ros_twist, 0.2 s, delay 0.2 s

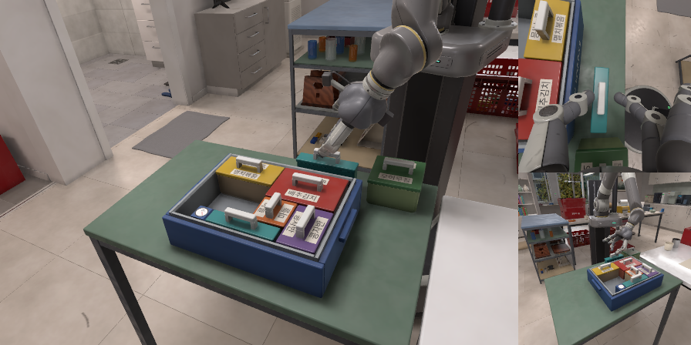R 483 10 861, 8 -54 -84, -95 -31 11, 33, tips 0 -30 176, 30 123 159, 0 27 178, -30 125 157. Camera 1091 445 1287, -55 -62 -56, -71 70 -9

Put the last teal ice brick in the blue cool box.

twist: {linear: {x: 0.002, y: 0.000, z: -0.025}, angular: {x: 0.00, y: 0.00, z: 0.00}}
gripper: {position: 0.011}
thumb: {thumb_x: 0.000, thumb_y: 0.003, thumb_z: -0.010}
index: {index_x: 0.000, index_y: -0.008, index_z: 0.005}
middle: {middle_x: 0.000, middle_y: -0.020, middle_z: -0.017}
ring: {ring_x: 0.000, ring_y: -0.020, ring_z: 0.015}
